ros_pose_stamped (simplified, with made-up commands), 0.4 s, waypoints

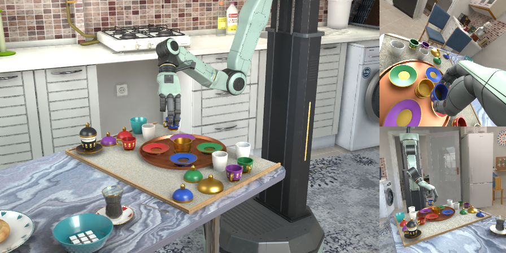R 562 108 134, 3 -1 -100, 48 88 1, 46, tips 20 24 148, 31 89 150, 8 89 150, -14 51 67. Base. Camera 1379 1518 671, -50 -80 -33, -85 53 0
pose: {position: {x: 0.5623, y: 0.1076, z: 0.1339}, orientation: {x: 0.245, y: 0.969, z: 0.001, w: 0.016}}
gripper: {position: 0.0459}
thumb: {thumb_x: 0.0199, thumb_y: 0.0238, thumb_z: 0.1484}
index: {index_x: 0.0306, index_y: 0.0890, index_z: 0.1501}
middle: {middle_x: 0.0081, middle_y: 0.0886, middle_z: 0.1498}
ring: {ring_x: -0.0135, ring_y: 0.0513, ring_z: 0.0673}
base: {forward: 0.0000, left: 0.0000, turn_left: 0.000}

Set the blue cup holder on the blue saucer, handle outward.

pose: {position: {x: 0.5895, y: 0.2009, z: 0.1204}, orientation: {x: 0.028, y: 0.999, z: 0.006, w: 0.018}}
gripper: {position: 0.0316}
thumb: {thumb_x: 0.0198, thumb_y: 0.0330, thumb_z: 0.1477}
index: {index_x: 0.0297, index_y: 0.0835, index_z: 0.1490}
middle: {middle_x: 0.0081, middle_y: 0.0842, middle_z: 0.1487}
ring: {ring_x: -0.0135, ring_y: 0.0513, ring_z: 0.0672}
base: {forward: 0.0001, left: 0.0000, turn_left: 0.000}
